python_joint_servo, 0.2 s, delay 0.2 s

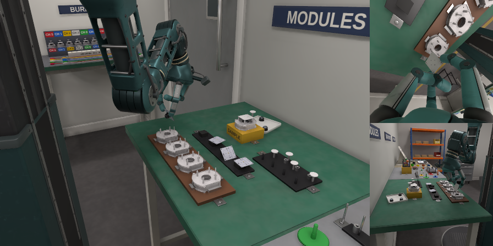R joints -63 9 113 -14 -104 -147, 225 291 98, -28 -13 -95, -86 -41 31, 42, tips 0 30 107, 26 15 154, -25 14 153. Torso joints 749. Base. Camera 133 -533 429, 15 90 -42, 98 -17 -2
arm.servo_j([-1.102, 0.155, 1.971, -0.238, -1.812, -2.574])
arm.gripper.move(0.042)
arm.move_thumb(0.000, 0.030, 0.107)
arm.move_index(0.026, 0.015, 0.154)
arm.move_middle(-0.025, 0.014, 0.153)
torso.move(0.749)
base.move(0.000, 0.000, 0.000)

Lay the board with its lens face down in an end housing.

arm.servo_j([-1.272, 0.027, 2.119, -0.495, -1.710, -2.465])
arm.gripper.move(0.028)
arm.move_index(0.023, 0.013, 0.153)
arm.move_middle(-0.022, 0.013, 0.153)
